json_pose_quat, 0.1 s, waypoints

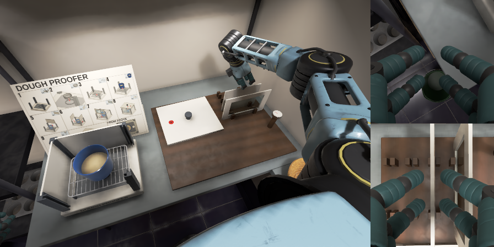R 506 -588 168, -12 -48 -87, -97 24 0, 16, tips 18 -16 131, 19 16 131, -19 16 131, -19 -16 131. L 461 363 90, 36 -33 -87, -71 -70 -3, 16, tips 19 16 131, 19 -16 131, -19 -16 131, -19 16 131. Base. Head -32 52. Camera 118 -40 659, 53 -32 -79, -52 -85 0
{"right": {"position": [0.506, -0.588, 0.168], "rotation": [0.204, 0.597, -0.760, 0.159], "gripper": 0.016, "thumb": [0.018, -0.016, 0.131], "index": [0.019, 0.016, 0.131], "middle": [-0.019, 0.016, 0.131], "ring": [-0.019, -0.016, 0.131]}, "left": {"position": [0.461, 0.363, 0.090], "rotation": [0.085, 0.891, -0.378, 0.239], "gripper": 0.016, "thumb": [0.019, 0.016, 0.131], "index": [0.019, -0.016, 0.131], "middle": [-0.019, -0.016, 0.131], "ring": [-0.019, 0.016, 0.131]}, "base": [0.000, 0.000, 0.000], "head": [-0.551, 0.901]}

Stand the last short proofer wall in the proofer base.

{"right": {"position": [0.506, -0.588, 0.155], "rotation": [0.203, 0.597, -0.759, 0.161], "thumb": [0.018, -0.016, 0.130], "index": [0.019, 0.016, 0.130], "middle": [-0.019, 0.016, 0.130], "ring": [-0.019, -0.017, 0.130]}, "left": {"rotation": [0.085, 0.890, -0.377, 0.239], "middle": [-0.019, -0.017, 0.131], "ring": [-0.019, 0.017, 0.131]}, "head": [-0.549, 0.901]}
